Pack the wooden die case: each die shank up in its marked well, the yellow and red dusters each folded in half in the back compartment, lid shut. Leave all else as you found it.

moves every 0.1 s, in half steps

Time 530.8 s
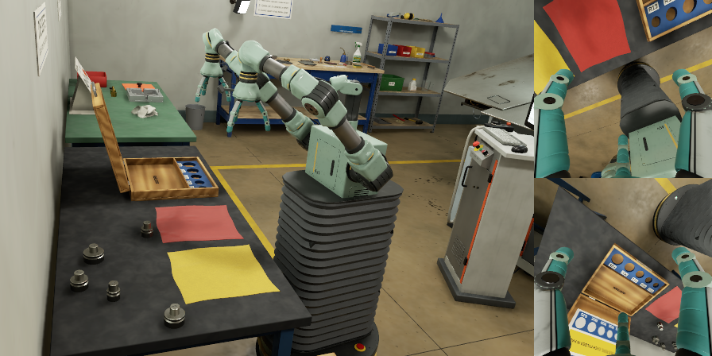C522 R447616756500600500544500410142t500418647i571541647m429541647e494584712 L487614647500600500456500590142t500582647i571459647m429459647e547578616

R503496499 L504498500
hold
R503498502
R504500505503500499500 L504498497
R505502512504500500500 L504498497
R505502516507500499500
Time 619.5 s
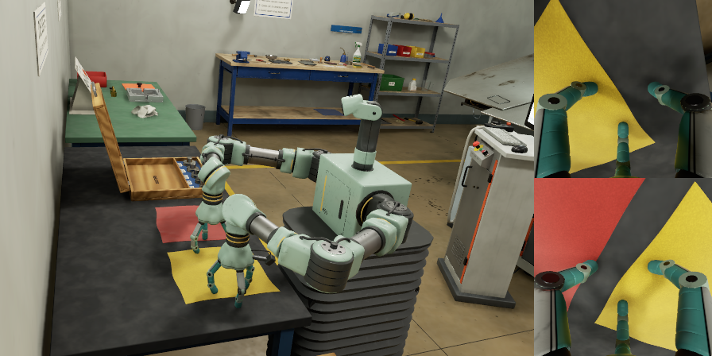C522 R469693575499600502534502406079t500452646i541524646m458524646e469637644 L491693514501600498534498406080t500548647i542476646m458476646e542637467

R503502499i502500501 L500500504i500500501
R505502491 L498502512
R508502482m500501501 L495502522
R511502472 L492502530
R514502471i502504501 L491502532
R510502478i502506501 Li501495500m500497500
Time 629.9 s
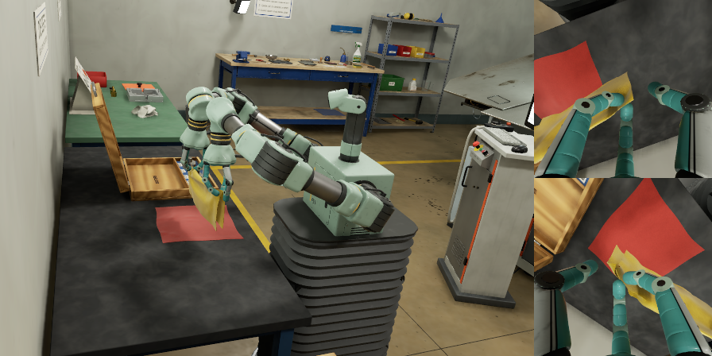C522 R447648620490599510551514415026t500452646i509503644m495496640e475602680 L473648575504599486551486415027t500548647i509499644m494503641e511603527

B501489497
B501489497
B501489497
B501489497
B501490497
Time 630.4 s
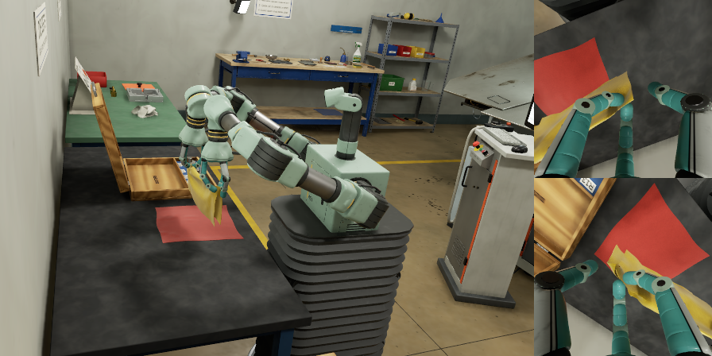C522 R445648627490599510550514414026t500452646i509503644m495496640e474602686 L471648582504599486551486415027t500548647i509499644m494503641e508603533

B501491497
B500492497
B500493498
B500494498
B501495499
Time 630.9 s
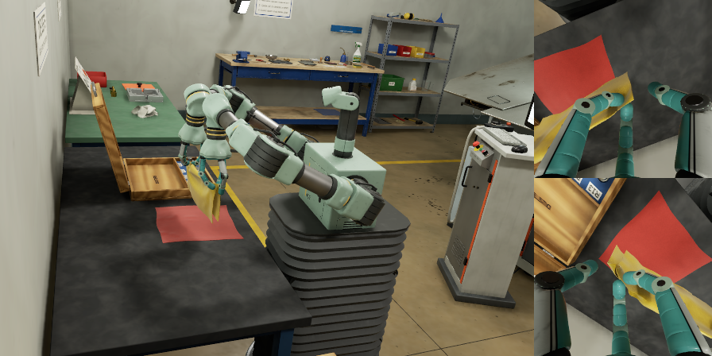C522 R443648632490599510549514414026t500452646i509503644m495496640e473602691 L469648586504599486550486414027t500548647i509499644m494503641e506603537

hold
hold
B500499499
B500497499
B500496499
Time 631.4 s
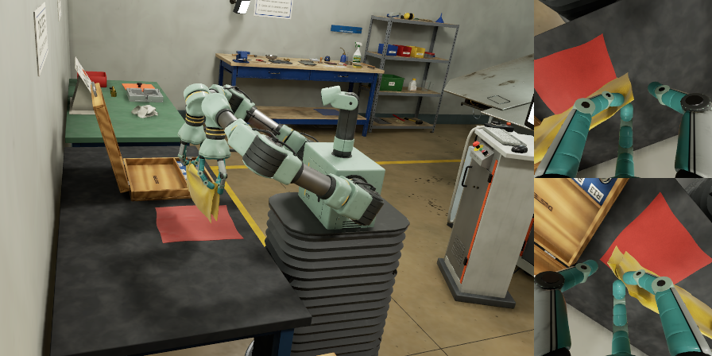C522 R443648633490599510549514414026t500452646i509503644m495496640e473602692 L469648587503599486550487414027t500548647i509499644m494503641e505603538

B500494498
B501493497
B501491497
B501490498
B501490497
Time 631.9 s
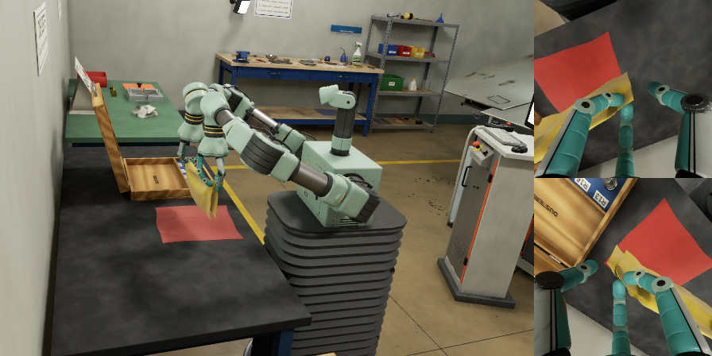C522 R442648638491599510548514413026t500452646i509503644m495496640e472602697 L467648592503599486549486414027t500548647i509499644m494503641e503603542

B501490497
B501489497
B501489497
B501489497
B500490497
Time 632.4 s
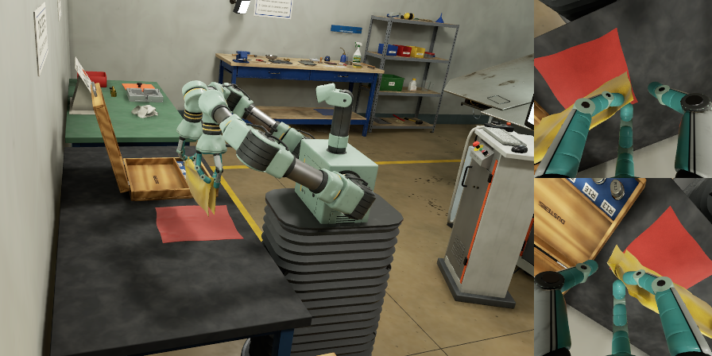C522 R440648645491599510547514413026t500452646i509503644m495496640e471602703 L465648598503599486548486413027t500548647i509499644m494503641e500603548

B500491497
B501492497
B501493498
B500495499
B500497499
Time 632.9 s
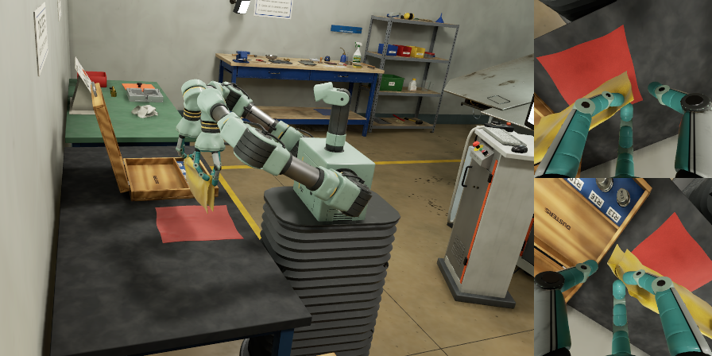C522 R439649649491599510546513412026t500452646i509503644m495496640e470602707 L463648603503599486547486413027t500548647i509499644m494503641e498603552

hold
hold
B500498500
B500496499
B501495498
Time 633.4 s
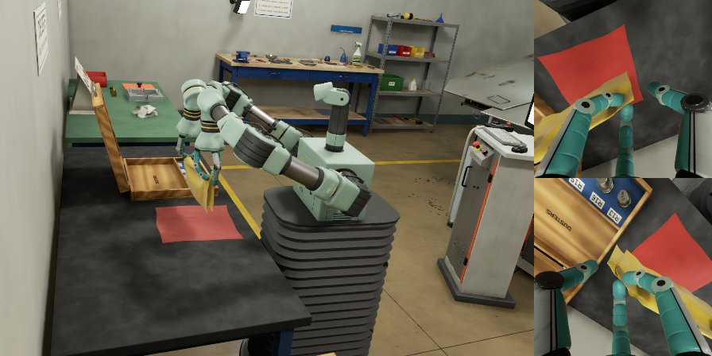C522 R439648650491599511546514412026t500452646i509503644m495496640e470602708 L463648604503599486547487413027t500548647i509499644m494503641e498603554

B501494498
B501492498
B500490497
B501490497
B501490497
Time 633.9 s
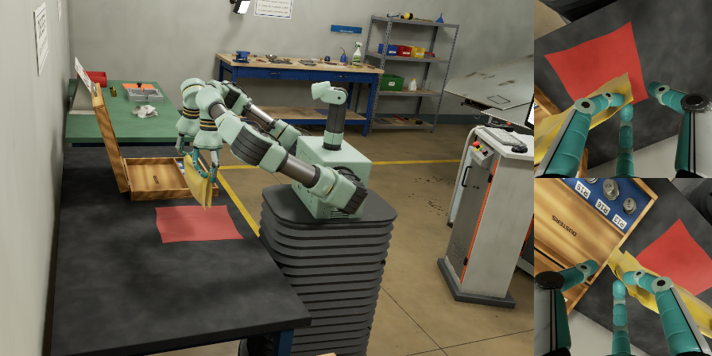C522 R437648656491599511545514412026t500452646i509503644m495496640e469602713 L461648609503599486546486412027t500548647i509499644m494503641e496603558

B501489497
B501489496
B501489497
B501490497
B501490497
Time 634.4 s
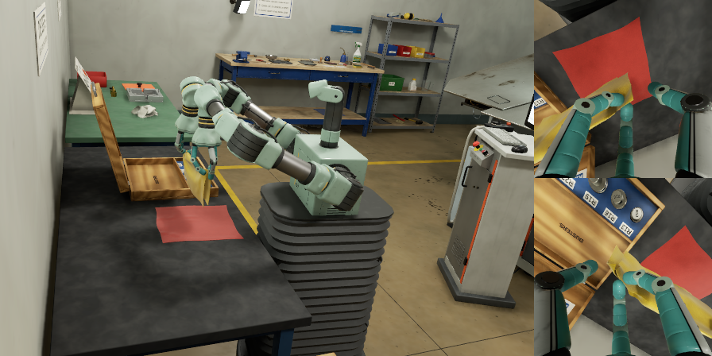C522 R436648662491599511544514411026t500452646i509503644m495496640e468602719 L459648615503599486545486412027t500548647i509499644m494503641e493603564

B501491497
B500492498
B500494498
B500495499
hold
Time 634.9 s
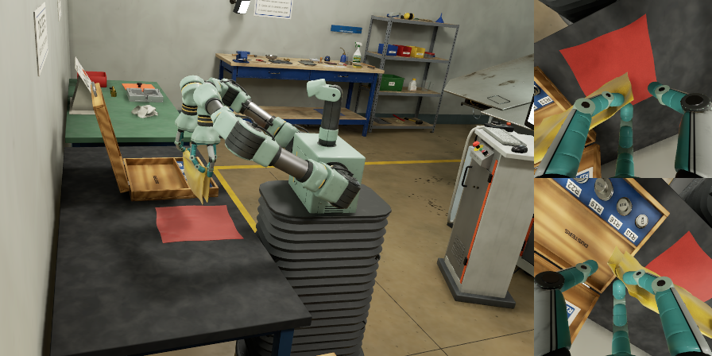C522 R435648667491599511544514411026t500452646i509503644m495496640e468602724 L458648620503599486545486412027t500548647i509499644m494503641e491603568

B500498500
hold
B501498499
B501497499
B500495498
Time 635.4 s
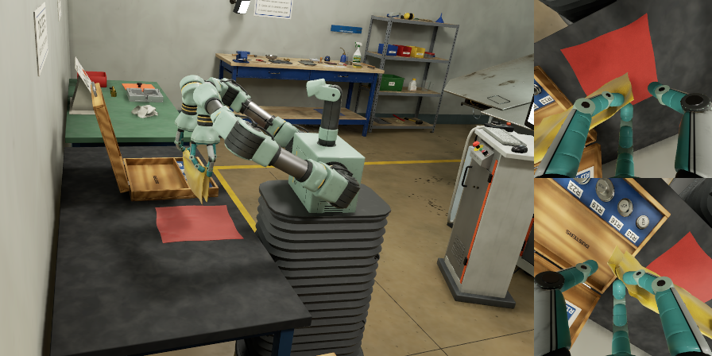C522 R435648668491599511544514411026t500452646i509503644m495496640e468602725 L458648621503599486545487412027t500548647i509499644m494503641e491603569

B500493498
B501492497
B501491497
B501490497
B501489497
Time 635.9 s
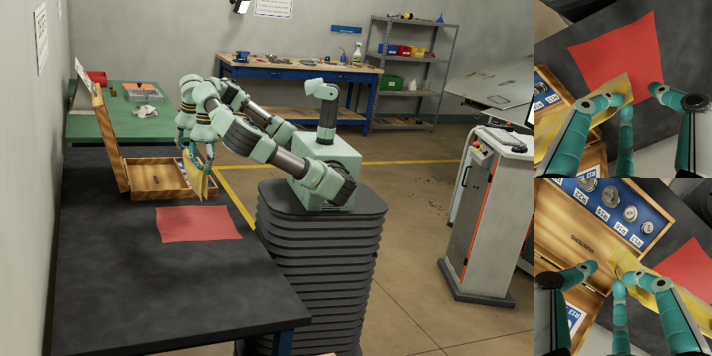C522 R433648673491599511543514411026t500452646i509503644m495496640e467602730 L456648626503599486544486411027t500548647i509499644m494503641e489603574

B501489497
B501489497
B501489497
B501490497
B500490497
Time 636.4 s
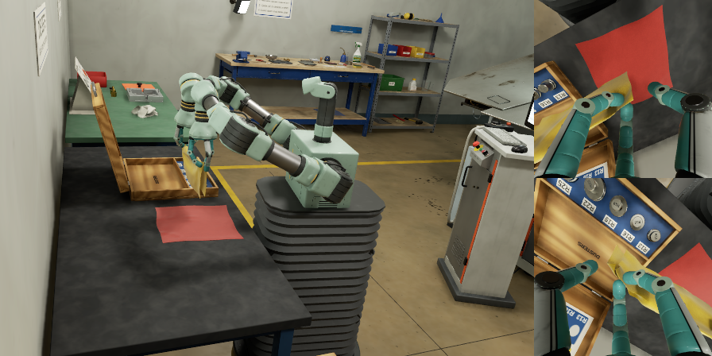C522 R432648680491599511542514410026t500452646i509503644m495496640e467602736 L454648632502599486543486411027t500548647i509499644m494503641e487603580

B500491497
B501492498
B501494498
B501495498
hold
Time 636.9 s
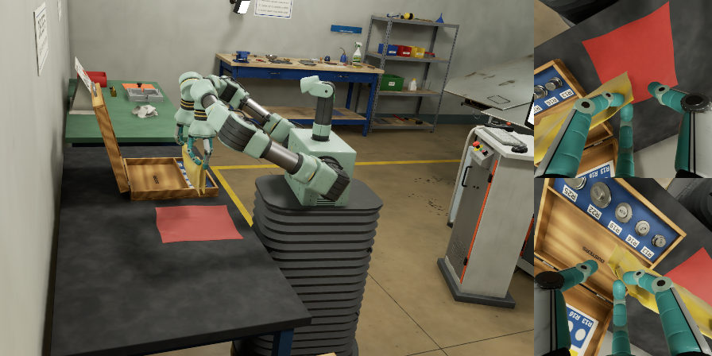C522 R431648685491599511541514410026t500452646i509503644m495496640e466602740 L453648637502599486542486410027t500548647i509499644m494503641e485603584

B500498500
hold
B500498500
B500497499
B500495498
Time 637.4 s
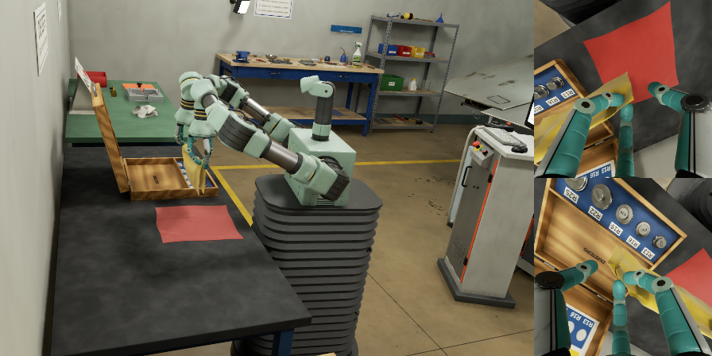C522 R431648685491599511541514410026t500452646i509503644m495496640e466602742 L453648638502599486542487410027t500548647i509499644m494503641e485603585

B501493498
B501492498
B501491497
B501490497
B501490497
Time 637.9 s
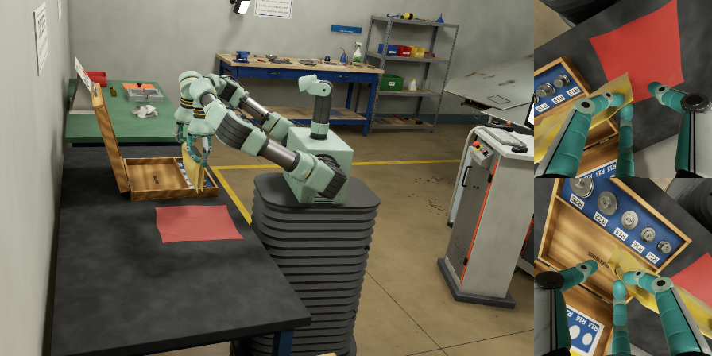C522 R430648691492599511540514409026t500452646i509503644m495496640e466602746 L451648643502599486541486410027t500548647i509499644m494503641e483603590

B501489497
B501489496
B501489497
B500490497
B500490497
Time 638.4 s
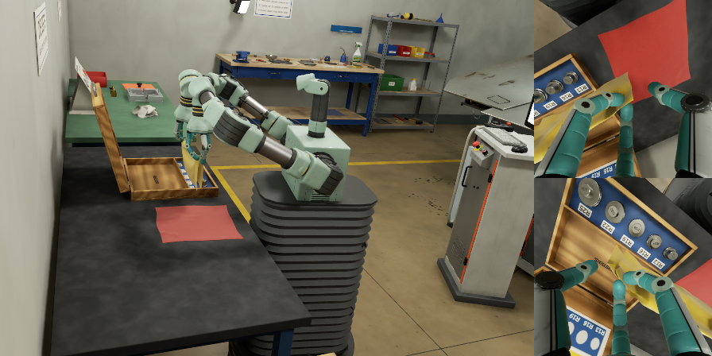C522 R429648697492599511539514409026t500452646i509503644m495496640e465602753 L450648649502599486540486409027t500548647i509499644m494503641e480603596

B501491497
B501492498
B501494498
B500495498
B500497499
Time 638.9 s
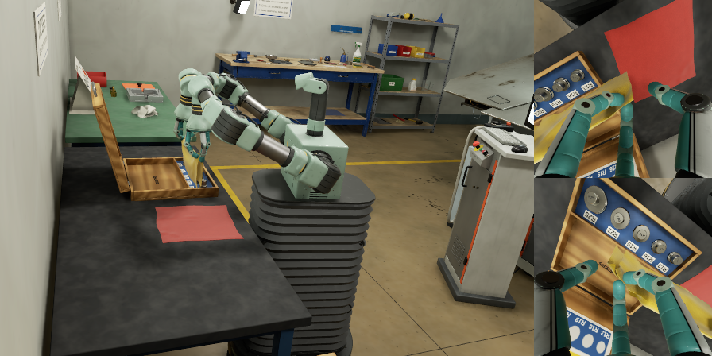C522 R428649702492599511538514409026t500452646i509503644m495496640e465602757 L448648654502599486539486409027t500548647i509499644m494503641e479603600

B500498500
hold
B500498499
B500497499
B501495498
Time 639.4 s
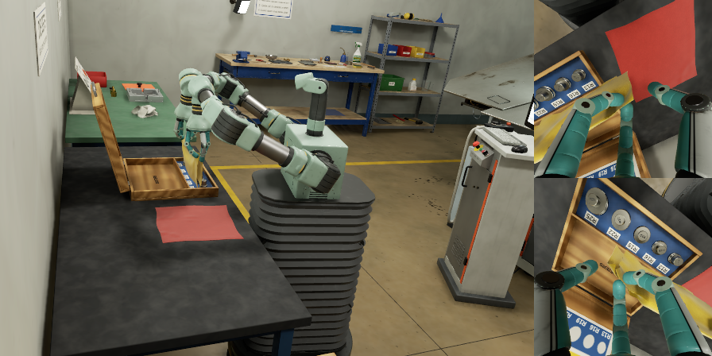C522 R428648703492599511538514409026t500452646i509503644m495496640e465602758 L448648655502599486539487409027t500548647i509499644m494503641e479603602

B501493498
B501492498
B501491498
B501490497
B501490497
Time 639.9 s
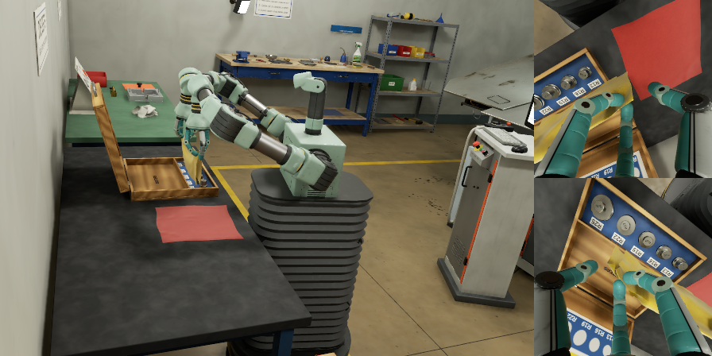C522 R427648708492599511537514408026t500452646i509503644m495496640e464602763 L447648660502599486538486409027t500548647i509499644m494503641e477603606

B500489497
B501489496
B501489496
B501490497
B500490498
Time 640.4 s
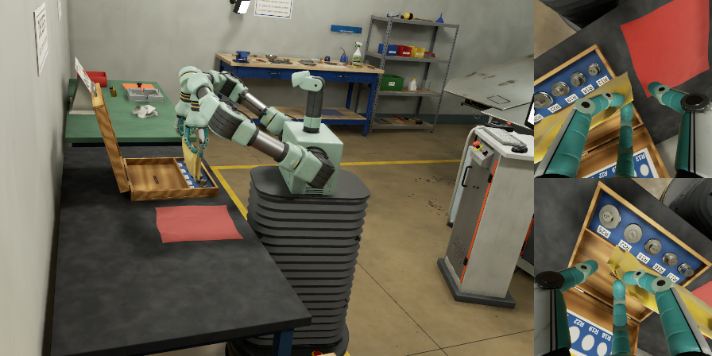C522 R426648715492599511536514408026t500452646i509503644m495496640e464602769 L446648667502599486537486408027t500548647i509499644m494503641e475603613

B501491497
B501492497
B501493498
B500494499
B500496499
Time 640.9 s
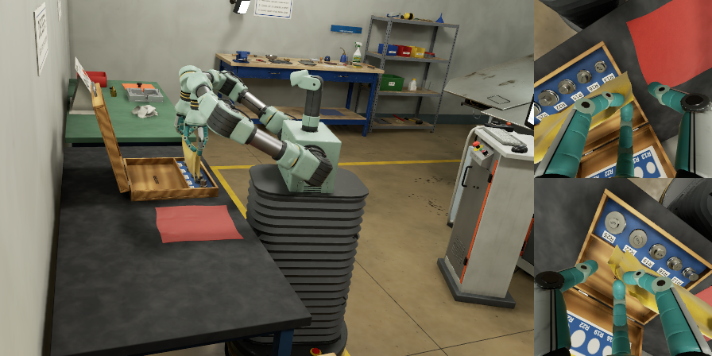C522 R426648720492599511536514408026t500452646i509503644m495496640e464602774 L445648671502599486537486408027t500548647i509499644m494503641e473603617

hold
B500499499
B500498499
B501497499
B501495499
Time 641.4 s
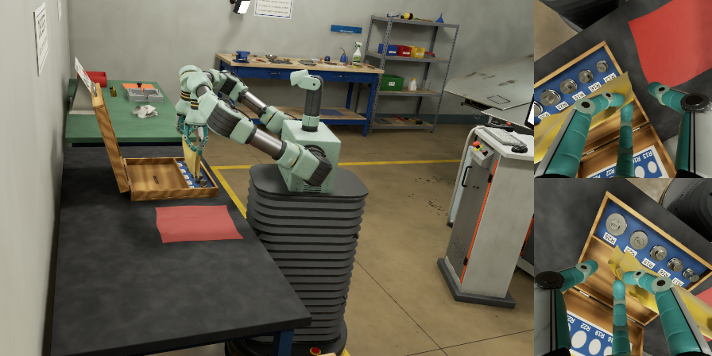C522 R426648721492599512535514408026t500452646i509503644m495496640e464602775 L444648672501599486536487408027t500548647i509499644m494503641e473603618

B501493498
B500492498
B500491497
B501490497
B501489497
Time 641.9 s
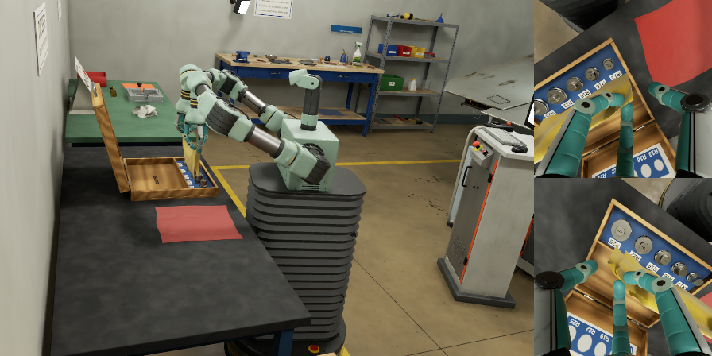C522 R425648727492599512535514407026t500452646i509503644m495496640e464602780 L444648678501599486536486408027t500548647i509499644m494503641e471603623

B501489497
B501489497
B501490497
B501491497
B501492497
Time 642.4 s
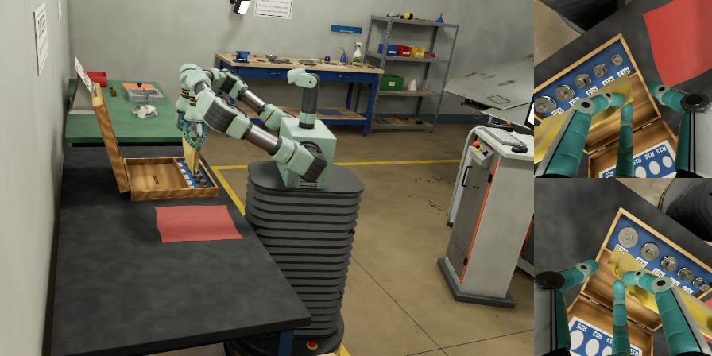C522 R424648733492599512534514407026t500452646i509503644m495496640e464602786 L442648684501599486535486407027t500548647i509499644m494503641e470603629

B501493498
B500494498
B500496499
hold
hold
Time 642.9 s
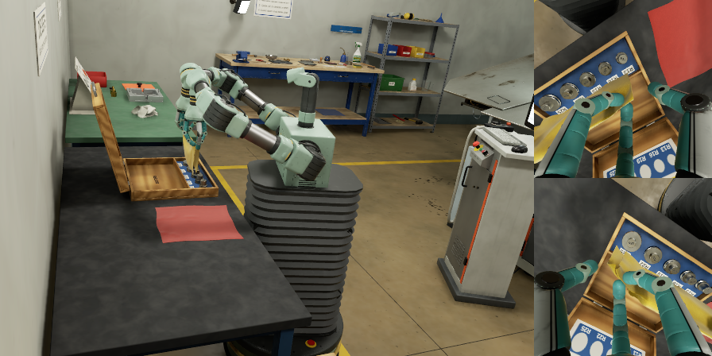C522 R424648737492599512533513407026t500452646i509503644m495496640e464602789 L442648687501599486534486407027t500548647i509499644m494503641e469603632

hold
hold
hold
hold
hold
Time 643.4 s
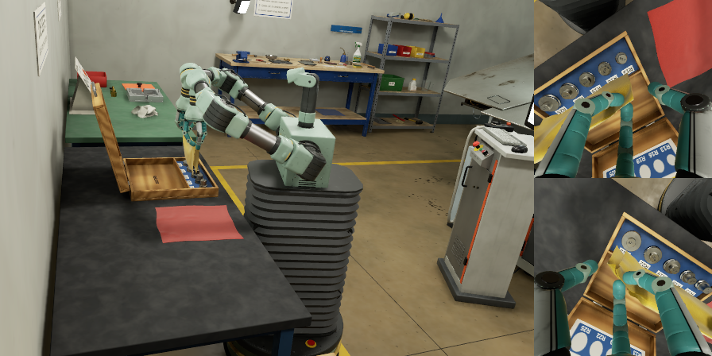C522 R424648736492599512533514407026t500452646i509503644m495496640e464602789 L442648687501599486534486407027t500548647i509499644m494503641e469603632

R495520493499500502500 L495520493499500502500
R485542485500500504500 L486544488
R471570477499500506500 L470570481498500503500
R458582472498500508500 L455584477499500506500
R444582469498500508500 L442582472498500508500
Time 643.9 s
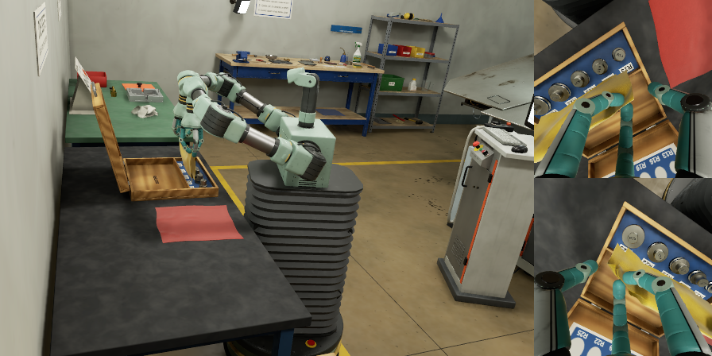C522 R420657734490599511533514407026t500452646i509503644m495496640e460608788 L438657685500599485534486407027t500548647i509499644m494503641e466609630

R432574467497500510500 L431576471497500510500
R423562466497500510500 L423564469497500510500
R419558469496500511500 L419558469497500510500
R418554470496500511500 L417554468496500511500
R420554471497500510500 L419554469496500511500
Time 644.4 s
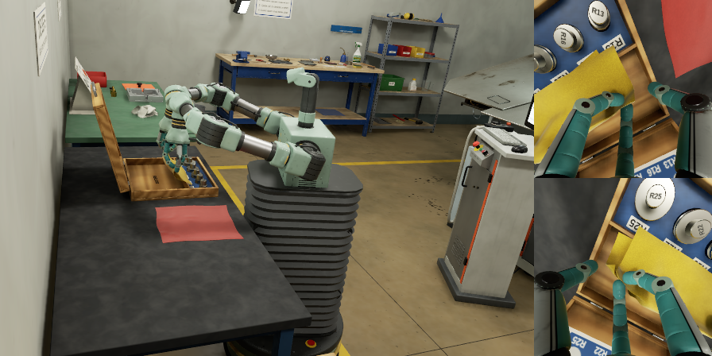C522 R405671727484598509532514406026t500452646i509503644m495496640e454618780 L422671679494598483535486407027t500548647i509499644m494503641e463618629

R421554470497500510500 L421554470496500511500
R422554471497500510500 L424556472497500510500
R426554473497500510500 L426556473498500508500
R432554474498500508500 L431554476498500508500
R441548479498500508500 L439548478498500508500
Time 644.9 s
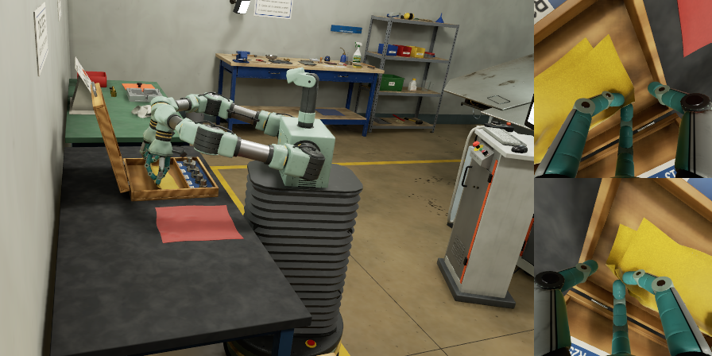C522 R389683721479597507531513406026t500452646i509503644m495496640e449627770 L406683673488597481536486408027t500548647i509499644m494503641e461626632

R452540483 L452540480
R470524488 L470526488
R486512492
hold
hold
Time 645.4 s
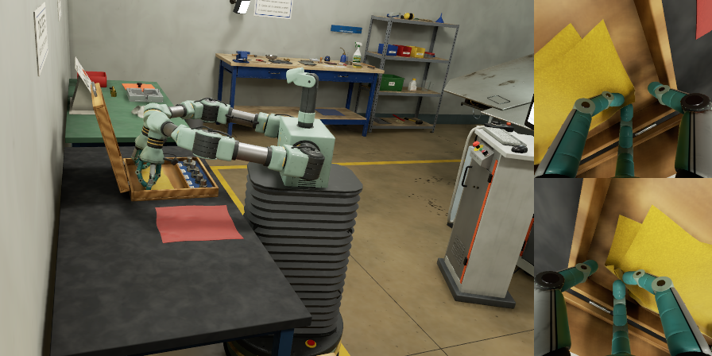C522 R382688719477597506531513406026t500452646i509503644m495496640e448632764 L399688671486597480536486408027t500548647i509499644m494503641e460630634

R504498500499500502500
hold
hold
hold
R500494500t500508500i503504502m493511506 L501496498t500492500i503495503m495491505
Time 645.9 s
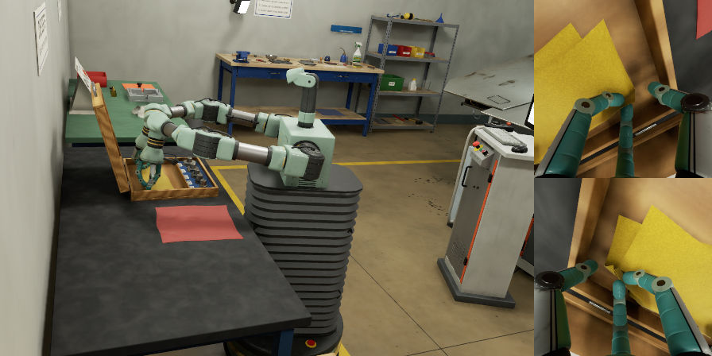C522 R382688719476597506531513406026t500452646i509503644m495496640e448632764 L399688671486597480536486408027t500548647i509499644m494503641e460630634

R497492498t500512500 L497492496t500488500
R488490493t500511500m493510506 L488490493t500488500
R480488491t500511500 L480488491t500488500m497496502
R475484488t500511500 L475484488t500491500i499500500m499499501
R475480491t500509500i511507500m489506500 L476482489t500491500i511493500m488493501
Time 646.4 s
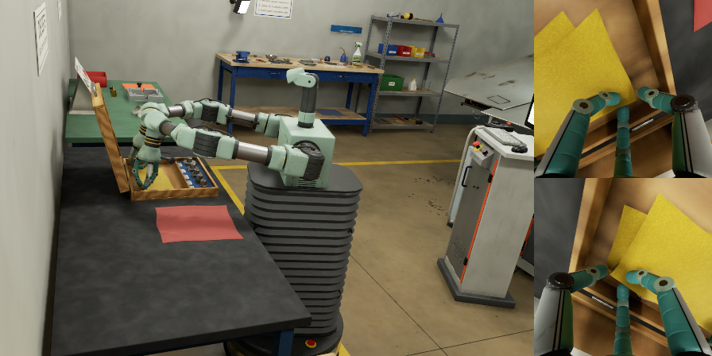C522 R379687718476597506531513406023t500468646i512507646m488507646e447631760 L396687669486597480536486408022t500531647i512494647m489494646e459629636

R483482493 L483484493m488493500
Lm490494500
hold
L503496499
hold
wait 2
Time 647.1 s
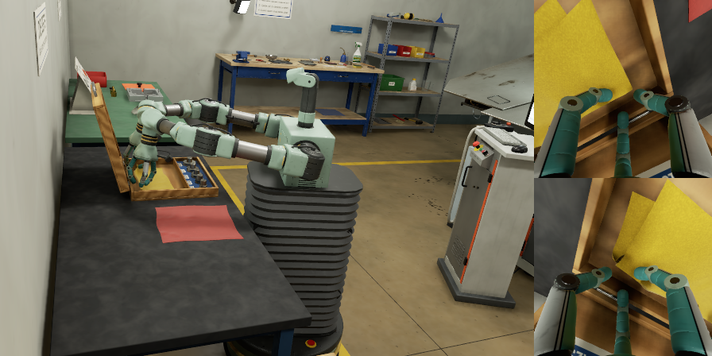C522 R376685717476597506531513406036t500473646i523513646m478512646e447631756 L394685669486597480536486408036t500526647i523487647m478487647e459629638

hold
R505498498 L504498497
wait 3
R514480503t500495500i504502500m495503500 L515480502t500504500i503498500m496498500
R524462506t500487500i512507500m488508500 L523462504t500512500i510494500m488493500
R530442508t500479500i518510500m481511500 L529442505t500520500i517490500m482490500
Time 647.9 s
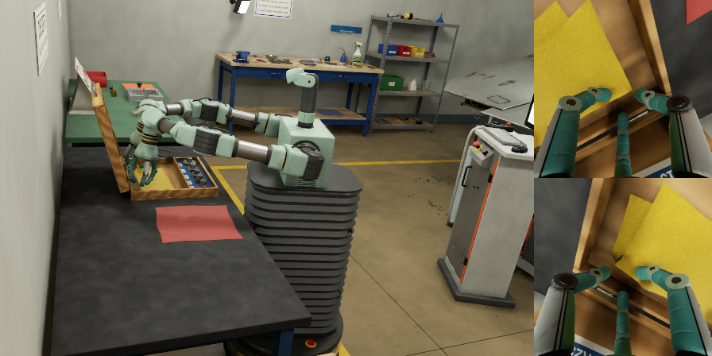C522 R377683717476597506531513406045t500469646i526515646m474515646e447629758 L395684669486597480536486408043t500530647i525485647m475485647e460627637

R537434503 L533432498502502501500t500518500i516490500m484491500
R560430483500504496500 L551430474504506497500
R590432461499510490500t500497500 L571432441506510494500
R617446437498516487500 L593446407509516491500
R635462422497518485500 L605464385511520488500i501500500
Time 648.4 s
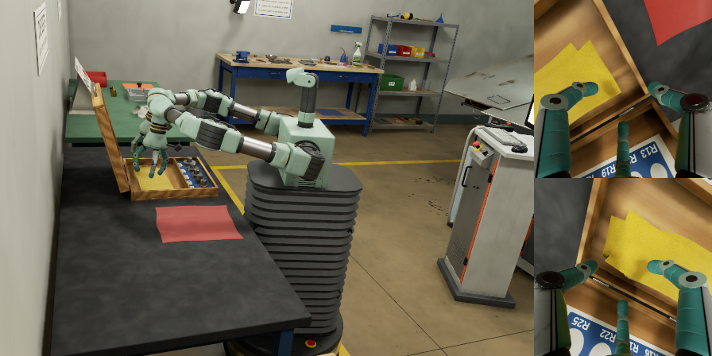C522 R390671713479598506527512405079t500452646i541523646m459524646e450620762 L405671663487598483532488406079t500547647i541476647m459477647e465618624

R643478415498520483500 L611478374512522486500
R645486411496520482500 L611488370510522485500
R645490411496520482500 L611490370510522485500
R646492414495520481500 L610492371510522485500
R641496418494520483500 L607494377511522483500
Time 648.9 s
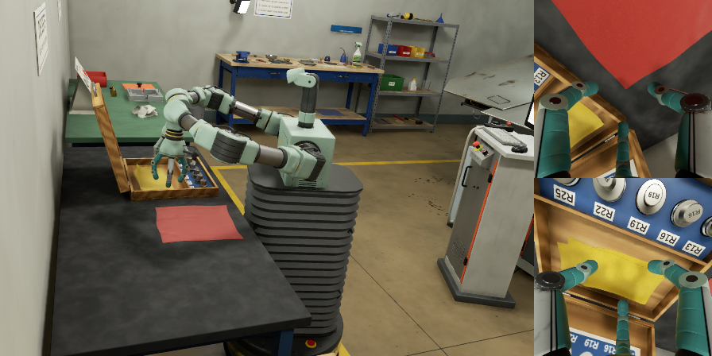C522 R419668696491599506515507401079t500452646i541524646m458524646e450617758 L427668638493599492516494402079t500548647i541476647m459476647e481618592

R631500424494520483500 L600500386510520483500
R601510442 L578512413507516488500
R570518461496508491500 L553518442
R537518482 L529516473
hold
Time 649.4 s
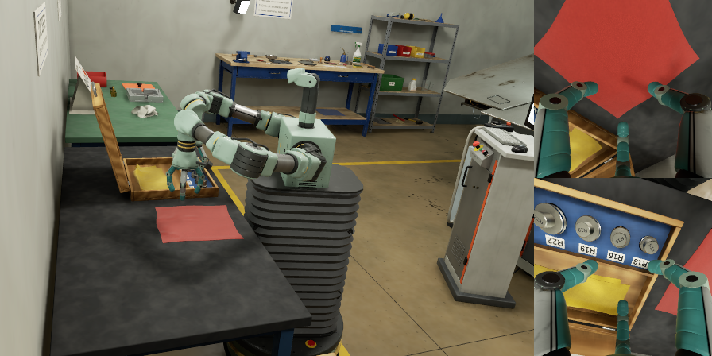C522 R438670685499600504506504400079t500452646i541524646m458524646e449620752 L442670621499600498506498400079t500548647i541476647m459476647e495621577

hold
hold
hold
hold
L502498501
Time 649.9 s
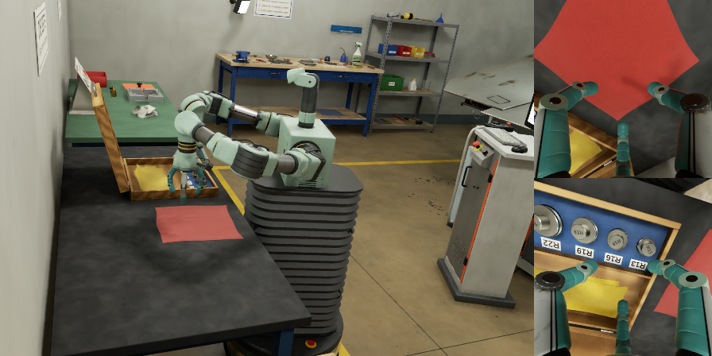C522 R439671684500600503506503400079t500452646i541524646m458524646e449621752 L443671620500600498506498400079t500548647i541476647m459476647e496621577

R500498504
L501498503
hold
hold
hold
B500501505
